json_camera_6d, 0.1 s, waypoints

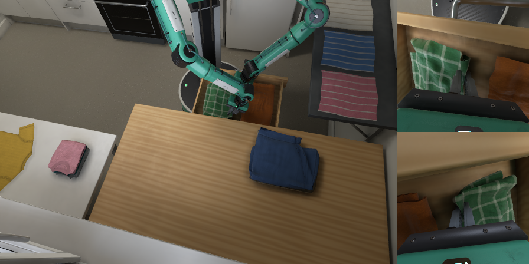R 183 -107 1448, -30 45 84, -92 -36 -14, 6. L 230 -267 1523, -27 33 90, 93 32 16, 9. Base. Camera 1984, -9 -43 -90
{"right": {"position": [0.183, -0.107, 1.448], "rotation": [-0.242, 0.818, -0.522, -0.922, -0.361, -0.138], "gripper": 0.006}, "left": {"position": [0.230, -0.267, 1.523], "rotation": [0.239, -0.885, 0.399, 0.933, 0.324, 0.160], "gripper": 0.009}, "base": [0.000, 0.000, 0.000]}

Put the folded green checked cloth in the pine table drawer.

{"right": {"position": [0.184, -0.107, 1.448], "rotation": [-0.238, 0.817, -0.525, -0.924, -0.357, -0.138], "gripper": 0.028}, "left": {"position": [0.230, -0.267, 1.522], "rotation": [0.240, -0.882, 0.407, 0.933, 0.325, 0.154], "gripper": 0.028}, "base": [0.000, 0.000, 0.001]}
